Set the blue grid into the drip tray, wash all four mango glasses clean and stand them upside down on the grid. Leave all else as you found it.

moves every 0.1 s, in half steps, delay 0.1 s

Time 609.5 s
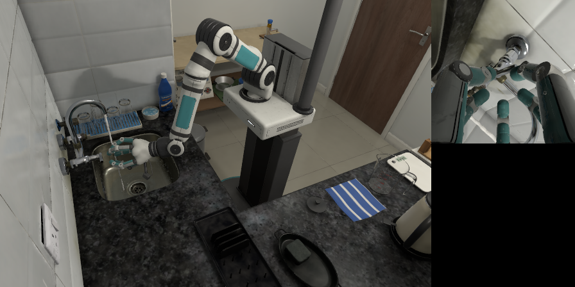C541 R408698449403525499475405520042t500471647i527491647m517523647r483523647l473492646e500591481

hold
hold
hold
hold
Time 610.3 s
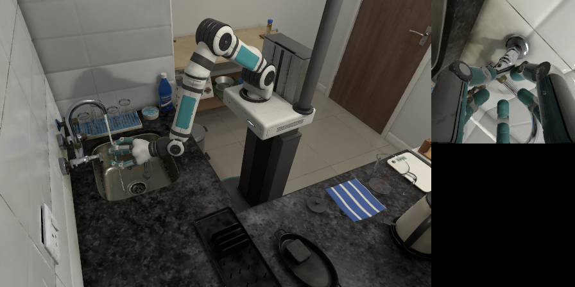C541 R408698449403525499475405520042t500471647i527491647m517523647r483523647l473492646e500591481

hold
hold
R498498503
R479504502
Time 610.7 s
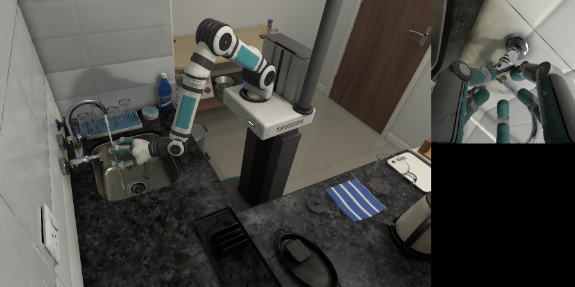C541 R408698449403525499475405520042t500471647i527491647m517523647r483523647l473492646e500591481

R459510502t500502500i499500500m499498500r501498500l501500500
R452512504t500505500i495502500m497495500r503495500l505501500
R458508503t500508500i492503500m495493500r505493500l508502500
R466506505t500510500i499501500m493491500r507491500l510503500
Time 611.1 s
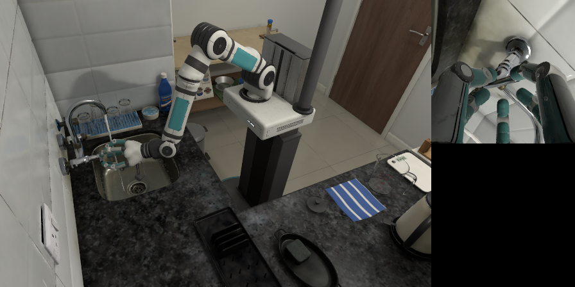C541 R400701449403525499475405520036t500474647i527490647m516521647r485521647l475492647e496594481

R472502504499500502500t500511500m493491500r507490500l511504500
R485500504t500509500i500501499m494492499l509503500
Rt500502497i489504496m496495495r504495495l505502497
hold
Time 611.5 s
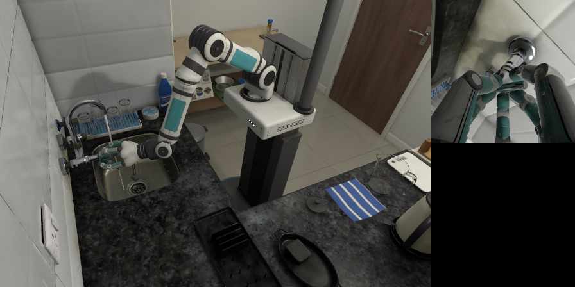C541 R397702450403525500475405520014t500486647i526491647m510514648r491511647l484494647e494597482

Rt500498498r501499496l504502496
R488496496
R490496497497498500500m499496498
R490492497482498494500
